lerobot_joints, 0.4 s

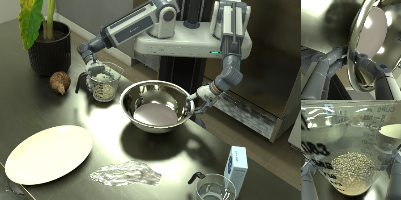R joints 72 63 11 78 -93 -29, 383 -432 71, 88 44 -16, 45 -89 2, 110, tips 0 -62 147, 12 67 148, -12 62 148. L joints -10 88 108 35 -88 89, 549 -59 83, -9 -56 -82, -14 -81 57, 0, tips 0 8 145, 12 -5 146, -12 -5 146. Torso joints 696. Camera 1806 -327 1144, -78 6 -63, 2 100 7
{"right_j1.pos": 72.4, "right_j2.pos": 63.3, "right_j3.pos": 11.4, "right_j4.pos": 77.8, "right_j5.pos": -93.5, "right_j6.pos": -29.0, "right_grip.pos": 87, "right_thumb_x.pos": 0.0, "right_thumb_y.pos": -62.4, "right_thumb_z.pos": 146.8, "right_index_x.pos": 11.5, "right_index_y.pos": 67.4, "right_index_z.pos": 148.0, "right_middle_x.pos": -11.5, "right_middle_y.pos": 61.9, "right_middle_z.pos": 147.7, "left_j1.pos": -9.9, "left_j2.pos": 87.7, "left_j3.pos": 108.3, "left_j4.pos": 34.6, "left_j5.pos": -87.6, "left_j6.pos": 88.9, "left_grip.pos": 0, "left_thumb_x.pos": 0.0, "left_thumb_y.pos": 8.1, "left_thumb_z.pos": 145.0, "left_index_x.pos": 11.5, "left_index_y.pos": -5.4, "left_index_z.pos": 145.6, "left_middle_x.pos": -11.5, "left_middle_y.pos": -5.4, "left_middle_z.pos": 145.6, "t1.pos": 696.2}

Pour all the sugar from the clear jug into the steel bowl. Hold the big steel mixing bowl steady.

{"right_j1.pos": 60.9, "right_j2.pos": 65.7, "right_j3.pos": 41.3, "right_j4.pos": 85.0, "right_j5.pos": -79.7, "right_j6.pos": -30.6, "right_grip.pos": 75, "right_thumb_x.pos": 0.0, "right_thumb_y.pos": -32.7, "right_thumb_z.pos": 147.7, "right_index_x.pos": 11.5, "right_index_y.pos": 47.3, "right_index_z.pos": 151.9, "right_middle_x.pos": -11.5, "right_middle_y.pos": 40.9, "right_middle_z.pos": 149.7, "left_j1.pos": -9.7, "left_j2.pos": 87.7, "left_j3.pos": 109.1, "left_j4.pos": 35.1, "left_j5.pos": -87.7, "left_j6.pos": 88.7, "left_grip.pos": 0, "left_thumb_x.pos": 0.0, "left_thumb_y.pos": -16.7, "left_thumb_z.pos": 130.3, "left_index_x.pos": 11.5, "left_index_y.pos": 12.2, "left_index_z.pos": 136.1, "left_middle_x.pos": -11.5, "left_middle_y.pos": 11.0, "left_middle_z.pos": 136.3, "t1.pos": 696.4}
